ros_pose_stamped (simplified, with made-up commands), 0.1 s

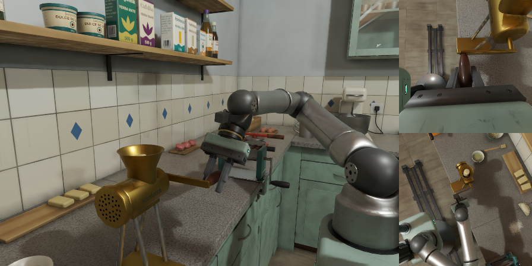R 383 166 168, 13 53 -84, 99 0 16, 27. Camera 138 725 419, 44 -88 -20, -89 -45 0
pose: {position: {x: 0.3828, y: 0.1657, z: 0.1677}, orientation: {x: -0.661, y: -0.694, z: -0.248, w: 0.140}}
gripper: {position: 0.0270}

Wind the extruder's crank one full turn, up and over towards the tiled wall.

pose: {position: {x: 0.3851, y: 0.1658, z: 0.1836}, orientation: {x: -0.646, y: -0.701, z: -0.285, w: 0.100}}
gripper: {position: 0.0000}
